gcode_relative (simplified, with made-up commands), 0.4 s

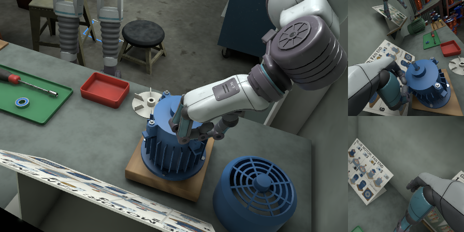R 682 -70 364, 0 0 -100, 100 0 0, 119, tips 21 -14 152, 30 130 154, 6 130 155. L 749 416 178, 0 -3 -100, -21 98 -3, 0, tips 24 -46 134, 27 -71 136, 9 -54 92. Base. Camera 1102 328 621, -68 6 -73, -4 99 12

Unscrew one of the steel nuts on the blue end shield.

T2 G91 G1 X-0.3 Y0.7 Z-0.6 A1.5 B0.3 C15.1 S0.5
T2 M100 (thumb) 2.9 -14.2 -9.3
T2 M100 (index) 3.2 12.1 -9.7
T2 M100 (middle) 0.0 0.2 -4.7
